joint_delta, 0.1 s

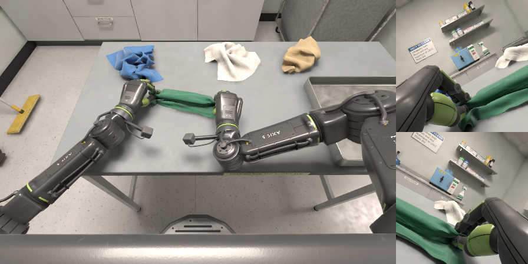R joints 70 26 -117 112 -23 -98 121, 510 -68 843, 74 3 -67, 67 -13 73, 0, tips 16 39 125, 24 52 126, 6 49 126, -10 43 56, -22 42 51. L joints 14 40 -36 108 -26 -22 73, 550 149 843, 67 -31 -67, -67 12 -73, 0, tips 15 -38 125, 26 -48 125, 7 -49 125, -10 -43 56, -22 -42 51. Torso joints 372. Base. Head 0 58. Camera 91 1 1326, 53 0 -85, 0 -100 0

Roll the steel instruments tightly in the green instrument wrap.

R490492489486465484505500t504539479i494481492m497480487r500500500l500500500 L463467544488442543510500t505463481i492516492m498516489r500500500l501501501 B500500500
